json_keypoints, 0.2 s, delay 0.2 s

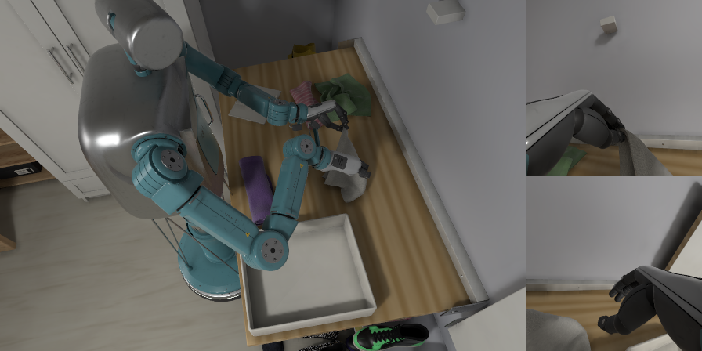R 536 -166 1002, 38 25 -89, 76 -63 15, 39, tips 15 20 125, 21 74 125, 5 74 125. L 560 -2 1002, 60 -44 -67, -79 -43 -44, 0, tips 13 -37 125, 22 -48 125, 4 -49 125. Base. Camera 252 -715 1915, 2 55 -84, 98 -19 -11
{"right": {"points": [490.2, -195.6, 1108.5, 513.4, -147.3, 997.1, 558.6, -184.3, 1006.2], "thumb": [15.3, 19.8, 124.6], "index": [20.8, 73.8, 125.4], "middle": [4.5, 73.9, 125.1]}, "left": {"points": [487.5, 50.4, 1082.1, 552.1, -6.2, 997.8, 567.9, 2.3, 1006.5], "thumb": [13.4, -37.1, 124.9], "index": [21.7, -48.0, 124.9], "middle": [4.4, -48.5, 124.9]}, "base": [0.0, 0.0, 0.000]}

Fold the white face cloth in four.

{"right": {"points": [443.1, -227.7, 1095.2, 476.3, -163.6, 995.7, 517.2, -197.0, 1002.1], "thumb": [15.3, 24.1, 124.4], "index": [20.8, 70.8, 125.4], "middle": [4.5, 72.1, 125.1]}, "left": {"points": [478.7, 38.6, 1136.0, 549.1, 0.4, 1046.1, 564.5, 6.6, 1057.8], "thumb": [18.2, -63.6, 113.4], "index": [19.2, -32.6, 117.3], "middle": [4.9, -40.9, 120.8]}, "base": [-0.1, 0.0, 0.000]}
